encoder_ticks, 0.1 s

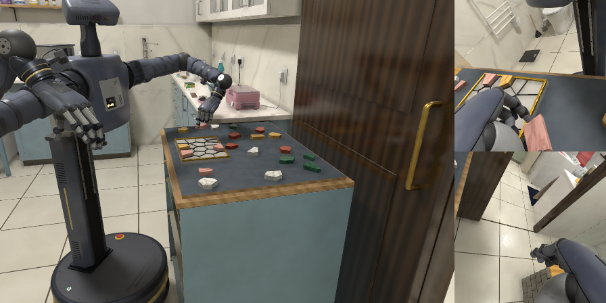R joints -28 75 71 116 87 -98 11, 367 -494 1098, 0 0 -100, 100 0 0, 96, tips 15 -12 123, 21 106 124, 4 106 125, -13 107 122, -28 104 102. L joints 108 71 -119 105 133 -78 -76, 377 292 918, -20 3 -98, 24 97 -2, 26, tips 15 -18 124, 15 -74 126, 6 -44 66, -10 -40 59, -21 -40 53. Torso joints 641. Base. Camera 869 -1061 1334, -25 90 -36, 96 27 1
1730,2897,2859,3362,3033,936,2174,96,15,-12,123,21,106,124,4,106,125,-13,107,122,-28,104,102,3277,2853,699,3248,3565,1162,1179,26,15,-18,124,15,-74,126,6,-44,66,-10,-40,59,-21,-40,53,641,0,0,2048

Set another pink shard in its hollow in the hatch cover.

1732,2901,2862,3360,3036,932,2175,96,15,-12,123,21,106,124,4,106,125,-13,107,122,-28,104,102,3272,2772,707,3201,3589,1116,1112,11,16,-30,122,16,-62,124,6,-44,63,-10,-41,57,-21,-41,51,638,0,0,2048
